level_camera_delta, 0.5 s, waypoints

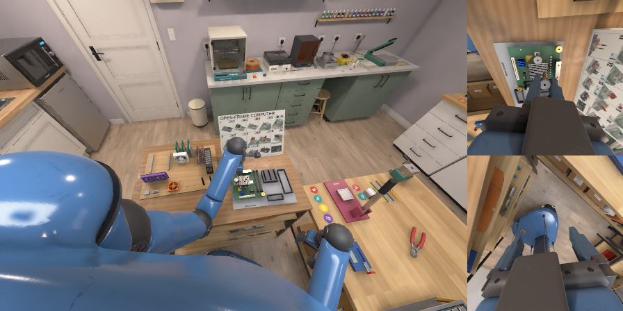R 318 748 96, 0 100 0, 82 0 -58, 94. L 28 677 433, 7 99 14, 7 -15 99, 21. Base. Head 20 52. Camera 1703, 0 79 61, 100 0 0

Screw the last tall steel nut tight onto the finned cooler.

R500500500 L576522501485420497479 B500500500 E499500
